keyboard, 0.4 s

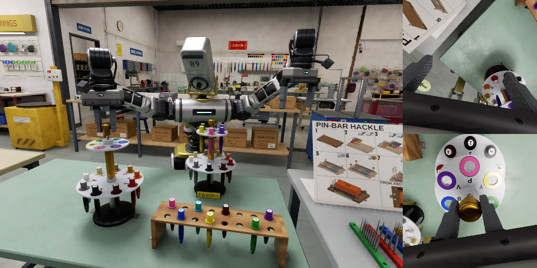R -296 164 661, 1 100 0, -100 1 -8, 31. L 328 85 740, 0 100 0, -92 0 -39, 110. Base. Camera 477, 1 26 97, 100 -2 0

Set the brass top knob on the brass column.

R> f5 s1 x6
